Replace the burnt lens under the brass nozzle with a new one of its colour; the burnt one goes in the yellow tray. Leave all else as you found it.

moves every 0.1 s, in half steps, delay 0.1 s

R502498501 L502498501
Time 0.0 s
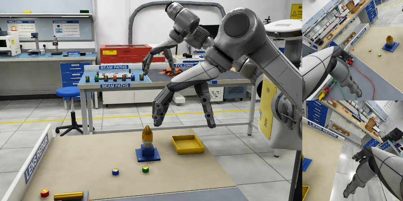C516 R509550522500600500402500518103t509490633i525612635m507613635r489613631e560517599 L520556396500600500598500482104t509510633i525388635m506387635r489387631e599563352

hold
Le488514502
Le475520506
R504500505 L501498504t500498500i500502500m500502500r500502500e471522507
R513506517500496500500 L489498512500508500500t501495501i500505501m500505500r500505500
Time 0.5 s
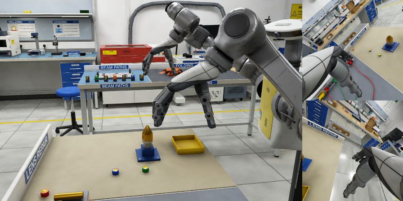C516 R509550522500600500402500518103t509490633i525612635m507613635r489613631e560517599 L520556396500600500598500482104t509510633i525388635m506387635r489387631e596566353

R526512532498490501500 L471496523498518501500t501492500i500508500m500508500r500508500
R546524555498482501500 L449496540498534501500t501491500i500509500m500510500r500510500
R555532571500476500500 L435500555501546502500t502490500i500510500m500511500r500511500e472444512
R555532571500474500500 L438504566501552502500t502490500i500510500m500511500r500511500e469442515
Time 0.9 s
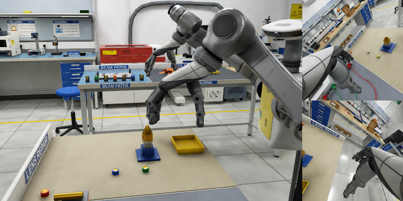C516 R514553528500600500401500512103t509490633i525612635m507613635r489613631e563520608 L514556400501600500595499469089t510501634i525397635m506396635r489395631e593562354

R547528561500478500500 L450508571501554502500t502489500i500511500m500511500r500511500e470442517
R545524551499482498500 L462512574502556501500t502489500i500511500m500511500r500511500e456460521
R536520544 L471518586503564503500t502489500i500510500m500511500r500511500
R526514532499496498500 L480522602503574503500t500496500i500502500m500501500r500506500
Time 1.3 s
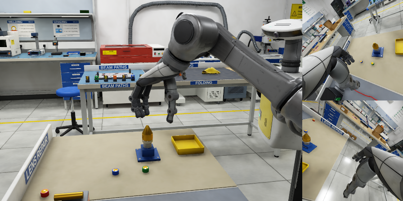C516 R523559541499600500400499496103t509490633i525612635m507613635r489613631e572526624 L503558414501600499577498437062t512488634i525410636m506410635r489410631e586550358

R513506517 L487526608502578501500t500502500i500501500m500501500r500501500e378560551
L491526609500578500500t500501500i500503500m500502500r500501500e383550562
L493524609500578500500i500501500m500501500r500502500e388544573
R502500501 L495524608502576501500t501485499i500507499m500503499
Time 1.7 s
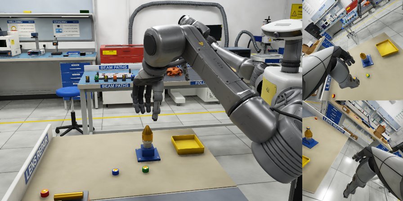C516 R526561545500600500400500494103t509490633i525612635m507613635r489613631e576528629 L499564434500600499534499406055t513486634i525415636m506414635r489415631e564560367

L493528609502576499500t500498500i500502500m500502500
L494540604500576500500t500499500m500501500e406534597
L495564593500574500500m500501500e430524581
L497582572500570500500m500501500e452514562
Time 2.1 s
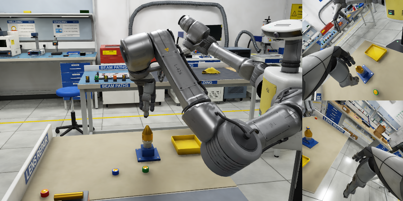C516 R526561545500600500400500494103t509490633i525612635m507613635r489613631e576528629 L498569454500600500487500401044t514479634i525419635m506417635r489417631e543567385

L500590542500560500500e472520540
L501582516501544502500e489518518
L501560504502524501500e499508502
L502540499502510499500e500506500
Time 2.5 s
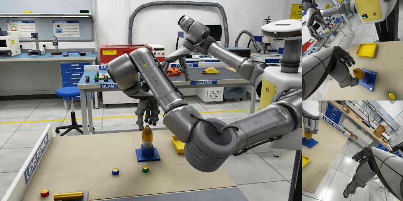C516 R526561545500600500400500494103t509490633i525612635m507613635r489613631e576528629 L497588466500600500441500419047t513481634i525418636m506418635r489417631e536571394

L504528499500502500500
L502518501
L502510499
hold
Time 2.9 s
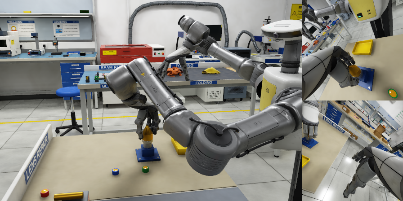C516 R526561545500600500400500494103t509490633i525612635m507613635r489613631e576528629 L497594466500600500438500422047t513481634i525418636m506418635r489417631e537572393

hold
hold
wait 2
R504496501 L502496501
L505496503
